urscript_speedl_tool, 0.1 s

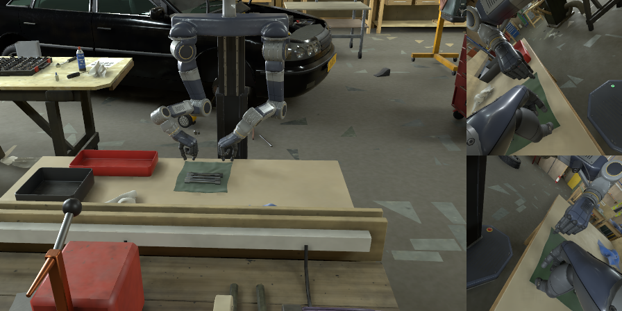R -209 896 1890, 0 100 0, 100 0 -8, 12, tips 15 28 124, 15 66 125, 6 43 75, -10 40 66, -21 39 59. L -35 896 1875, 0 100 0, 100 0 -9, 12, tips 15 -27 124, 16 -66 125, 6 -44 74, -10 -40 66, -21 -39 60. Base. Camera 1744, 0 43 90, 100 1 0

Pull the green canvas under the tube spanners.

speedl(in_tool([-0.001, 0.002, 0.027, 0.00, 0.00, 0.00]), a=5) # right
rq_move(224) # right
set_thumb([0.000, 0.000, 0.000]) # right
set_index([0.000, 0.000, 0.000]) # right
set_middle([0.000, 0.000, 0.000]) # right
set_ring([0.000, 0.000, 0.000]) # right
set_little([0.000, 0.000, 0.000]) # right
speedl(in_tool([0.007, 0.000, 0.028, 0.00, 0.00, 0.00]), a=5) # left
rq_move(223) # left
set_thumb([0.000, 0.000, 0.000]) # left
set_index([0.000, 0.000, 0.000]) # left
set_middle([0.000, 0.000, 0.000]) # left
set_ring([0.000, 0.000, 0.000]) # left
set_little([0.000, 0.000, 0.000]) # left
set_base([0.000, 0.000, 0.00])
